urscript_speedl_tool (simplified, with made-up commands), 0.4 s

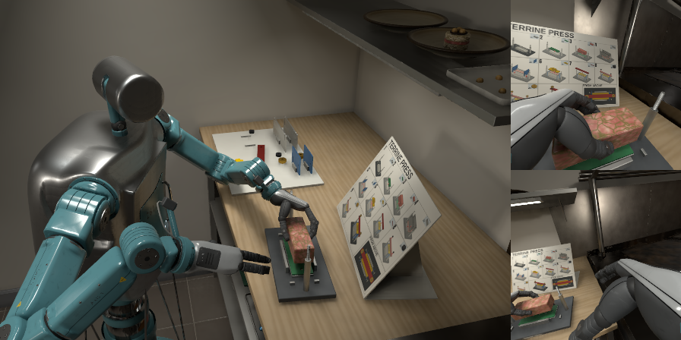R -38 623 736, 29 65 71, 93 0 -37, 96, tips 15 -12 123, 24 105 124, 6 106 125. L 116 799 1034, 8 67 -74, -99 0 -11, 49, tips 16 -14 125, 24 -78 125, 6 -78 125. Base. Camera 893, 0 50 87, 100 0 0

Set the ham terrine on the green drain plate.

right: speedl(in_tool([0.000, 0.000, 0.000, 0.00, 0.00, 0.00]), a=5)
right: rq_move(0)
right: set_thumb([0.000, 0.000, 0.000])
right: set_index([0.000, 0.000, 0.000])
right: set_middle([0.000, 0.000, 0.000])
left: speedl(in_tool([-0.037, 0.004, 0.035, -0.04, -0.06, 0.00]), a=5)
left: rq_move(164)
left: set_thumb([-0.003, 0.002, 0.000])
left: set_index([0.000, 0.000, 0.000])
left: set_middle([0.000, 0.000, 0.000])
set_base([0.000, 0.000, 0.000])
